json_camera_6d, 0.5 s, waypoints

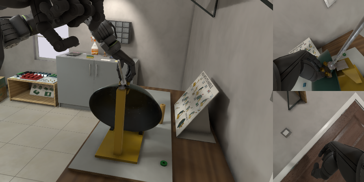R -63 -65 257, 57 80 18, 81 -51 -30, 11, tips 14 23 91, 14 56 92, 5 36 62, -8 34 55, -17 33 50. L -44 -44 789, -9 94 32, -97 -1 -23, 12, tips 12 -27 105, 18 -54 106, 4 -50 105, -10 -49 102, -23 -50 92. Base. Camera 538, 8 -94 -33
{"right": {"position": [-0.063, -0.065, 0.257], "rotation": [0.148, -0.314, 0.938, 0.809, -0.506, -0.298], "gripper": 0.011, "thumb": [0.014, 0.023, 0.091], "index": [0.014, 0.056, 0.092], "middle": [0.005, 0.036, 0.062], "ring": [-0.008, 0.034, 0.055], "little": [-0.017, 0.033, 0.050]}, "left": {"position": [-0.044, -0.044, 0.789], "rotation": [0.215, 0.337, -0.917, -0.973, -0.012, -0.232], "gripper": 0.012, "thumb": [0.012, -0.027, 0.105], "index": [0.018, -0.054, 0.106], "middle": [0.004, -0.050, 0.105], "ring": [-0.010, -0.049, 0.102], "little": [-0.023, -0.050, 0.092]}, "base": [0.000, 0.000, 0.000]}

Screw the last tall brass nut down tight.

{"right": {"position": [-0.063, -0.065, 0.257], "rotation": [0.148, -0.315, 0.938, 0.809, -0.507, -0.298], "gripper": 0.011, "thumb": [0.014, 0.023, 0.091], "index": [0.015, 0.055, 0.092], "middle": [0.005, 0.036, 0.062], "ring": [-0.008, 0.034, 0.055], "little": [-0.018, 0.033, 0.050]}, "left": {"position": [-0.044, -0.046, 0.788], "rotation": [0.325, 0.335, -0.884, -0.943, 0.039, -0.332], "gripper": 0.013, "thumb": [0.012, -0.027, 0.104], "index": [0.018, -0.052, 0.106], "middle": [0.004, -0.051, 0.105], "ring": [-0.010, -0.052, 0.102], "little": [-0.023, -0.054, 0.092]}, "base": [0.000, 0.000, 0.000]}
